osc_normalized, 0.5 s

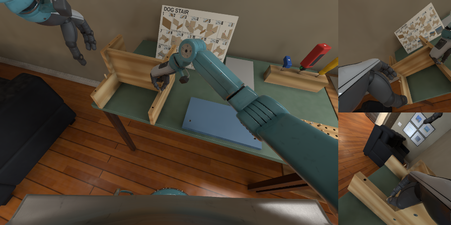R 558 47 930, 2 4 -100, 28 96 5, 0, tips 15 39 124, 16 56 125, 7 45 62. L 494 244 1137, -1 0 -100, -100 -1 1, 59, tips 16 -9 124, 21 -83 125, 4 -83 125. Base. Camera 132 1 1370, 56 1 -83, 2 -100 0

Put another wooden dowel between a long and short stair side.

[0.005, 0.002, -0.038, 0.000, 0.000, 0.000, 1.00, 0.000, 0.000, 0.000, 0.000, 0.000, 0.000, 0.000, 0.000, 0.000, 0.000, 0.000, 0.000, 0.000, 0.000, 0.000, -0.22, 0.000, 0.000, 0.000, 0.000, 0.000, 0.000, 0.000, 0.000, 0.000, 0.000, 0.000, 0.000]
